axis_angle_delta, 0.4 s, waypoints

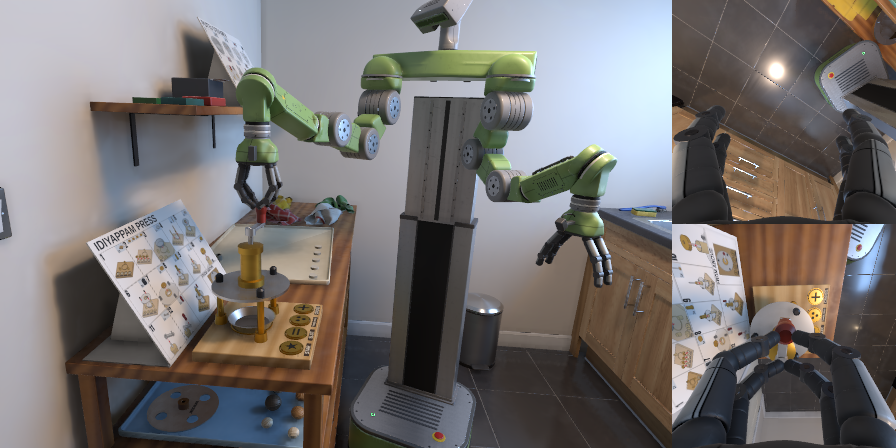R 661 -285 1166, 0 0 -100, -35 94 0, 12, tips 18 -12 147, 18 17 147, -18 7 144, -18 -8 144. L 357 411 1031, 0 0 -100, -61 -79 0, 126, tips 18 74 147, 18 -74 146, -18 -74 147, -18 74 147. Base. Camera 1454 271 1378, -88 -39 -26, -42 91 4

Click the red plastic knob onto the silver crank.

right position: -0.1 0.0 -1.6; gripper: 0.0; thumb: 0.0 0.6 -0.3; index: 0.0 -1.0 -0.4; middle: 0.0 -0.1 -0.1; ring: 0.0 0.1 -0.1
left position: 0.0 0.0 0.0; gripper: 12.6; thumb: 0.0 0.0 0.0; index: 0.0 -0.1 0.0; middle: 0.0 0.0 0.0; ring: 0.0 0.0 0.0
base: 0.0 0.0 0.0
